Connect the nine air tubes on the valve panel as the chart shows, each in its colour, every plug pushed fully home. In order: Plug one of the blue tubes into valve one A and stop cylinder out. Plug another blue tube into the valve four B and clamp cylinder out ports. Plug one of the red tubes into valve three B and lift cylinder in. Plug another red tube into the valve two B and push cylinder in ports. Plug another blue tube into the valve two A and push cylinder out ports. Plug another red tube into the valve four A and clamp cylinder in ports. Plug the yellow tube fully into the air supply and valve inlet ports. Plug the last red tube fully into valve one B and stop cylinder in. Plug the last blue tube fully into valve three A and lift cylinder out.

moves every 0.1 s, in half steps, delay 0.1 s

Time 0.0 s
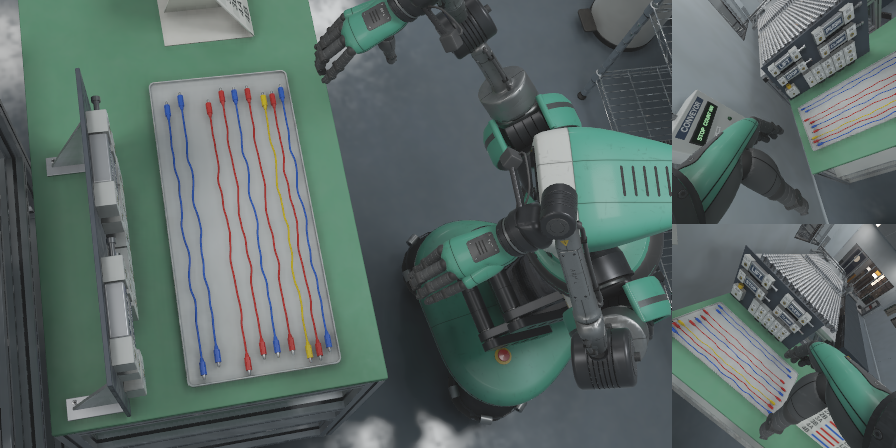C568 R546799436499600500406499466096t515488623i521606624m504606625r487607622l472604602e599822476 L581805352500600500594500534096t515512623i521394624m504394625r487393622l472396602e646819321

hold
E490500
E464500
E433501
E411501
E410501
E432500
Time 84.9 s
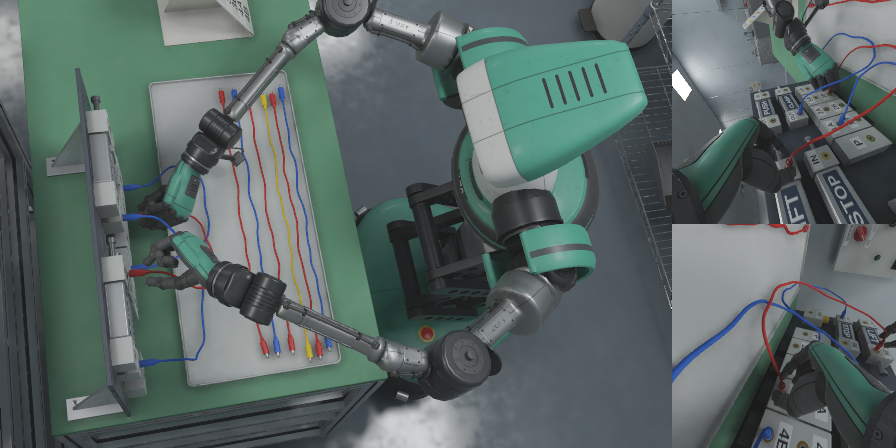C568 R457884399417553483519499402008t515530624i515564626m506543574r490540566l479539559e545839492 L465833355416552484519501402008t515470624i515437625m506456571r490460564l478460558e586827319

Lm500500502r500500502
R502498500 Lm500500502
R506496501 Lm500500502l501501501
hold
hold
hold
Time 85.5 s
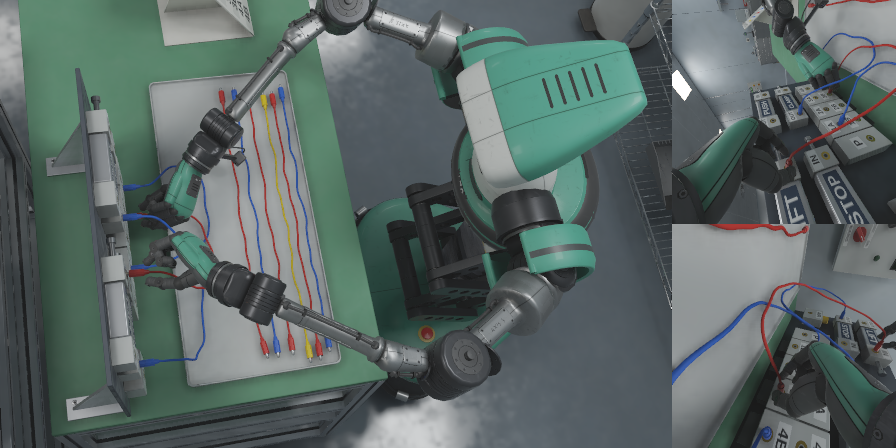C568 R457884399417553483519499402008t515530624i515564626m506543574r490540566l479539559e545838492 L465833355416552484519501402008t515470624i515437625m506456574r490460566l479461560e586827319

R504496499 L498500500t500497500i500502500
R508492500 L498500500498498500500t500496500i500504500
Lt500496500
L500498500500500500500t500496500i500504500
L500500500t500496500i501504500
Lt500496500i501504500
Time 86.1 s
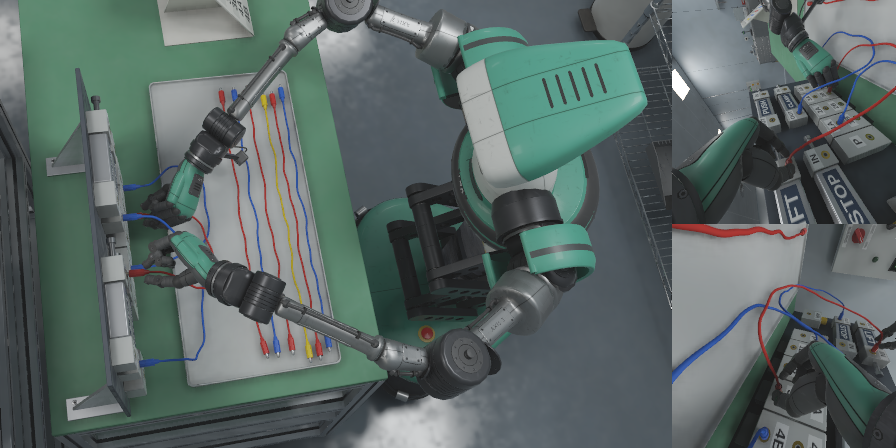C568 R458883399417553483519499402008t515530624i515564626m506543574r490540566l479539559e545836492 L465833355416552483519500402002t515465624i516441625m506456574r490460566l479461560e586827319

L498498500t500496500i501504500
R500498498 L496498501t499500500i499500500
Lt500496498i500505498m500500499l500500499
Lt500491496i501509496m500500497r500500497l500500497
Lt501487496i502511496
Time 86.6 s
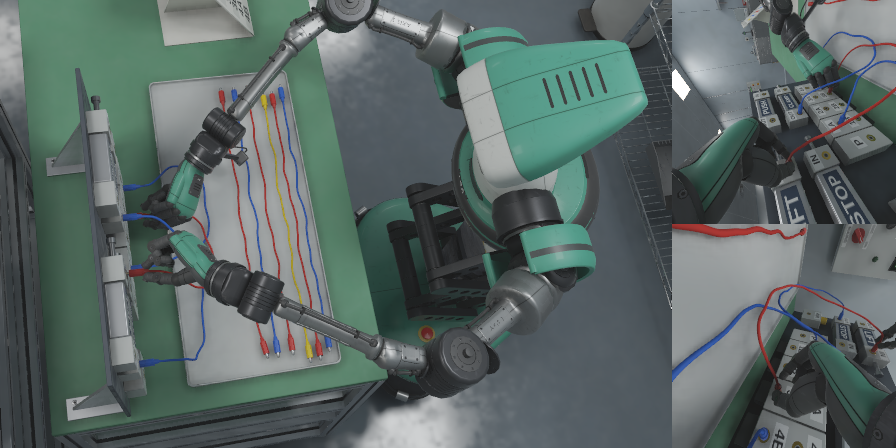C568 R458883399417553483519499402008t515530624i515564626m506543574r490540566l479539559e545836492 L465833355416552484519500402000t515463624i516444625m506456574r490460566l479461559e585827320

R500500500 Lt501488496i502511496m500500497r500500497l501500497
L498498498m500500497r500500497l501499497
L494498497m500500497
R498502500 L491500494m500500497r500500497l500500498
R496502499 L487500493m500500497r500500497l500500498
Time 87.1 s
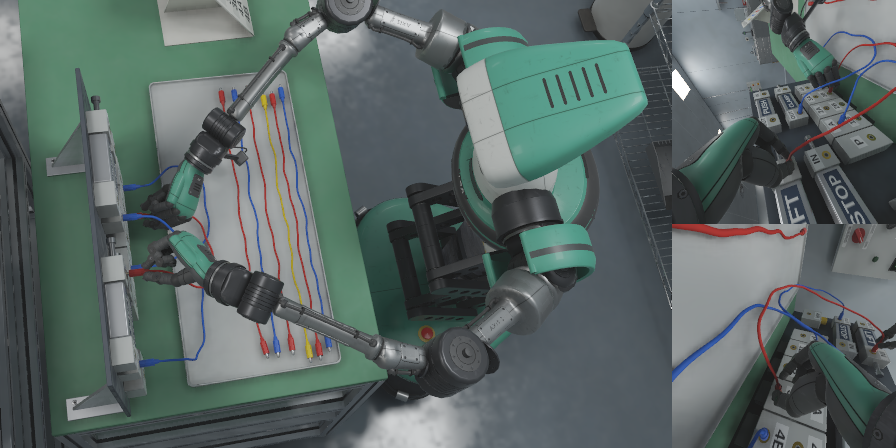C568 R458883399417553483519499402008t515530624i515564626m506543574r490540566l479539559e545836492 L464832355416553484519500402000t516461624i516444625m506456569r491460561l479460555e585827320

L483502493
R496504499 L480504490m500500497r499499498l500499498
L478508490t499493498i501507498m500500497
R494504499
L485506491t498495498i500506498m500500501r500499501l500500501
